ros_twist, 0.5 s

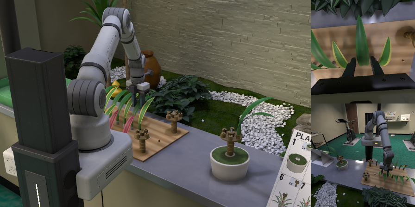R 673 170 121, -1 0 -100, -18 -98 0, 39. Base. Camera -988 -831 999, 80 44 -41, 47 -88 -2

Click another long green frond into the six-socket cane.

twist: {linear: {x: 0.000, y: 0.000, z: -0.014}, angular: {x: -0.01, y: 0.00, z: -0.01}}
gripper: {position: 0.039}
cmd_vel: {linear: {x: 0.000, y: 0.000}, angular: {z: 0.000}}
